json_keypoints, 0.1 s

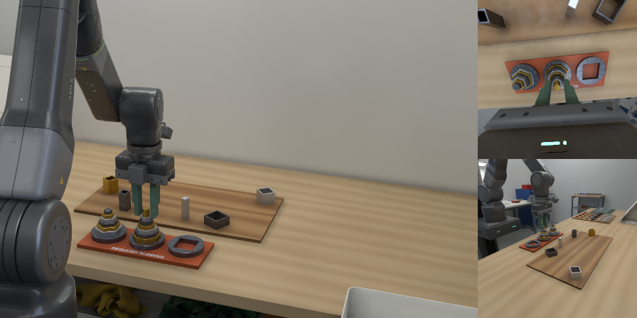R 489 3 885, 0 0 -100, -1 -100 0, 25. Base. Camera -599 -496 1476, 90 25 -37, 28 -96 3
{"arm": {"points": [489.1, 2.6, 1005.0, 489.6, 25.1, 885.0, 489.0, -20.0, 885.0]}, "base": [0.0, 0.0, 0.000]}

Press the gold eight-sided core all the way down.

{"arm": {"points": [489.0, 3.1, 1007.1, 489.5, 25.6, 887.1, 488.9, -19.5, 887.1]}, "base": [-0.1, 0.0, 0.000]}
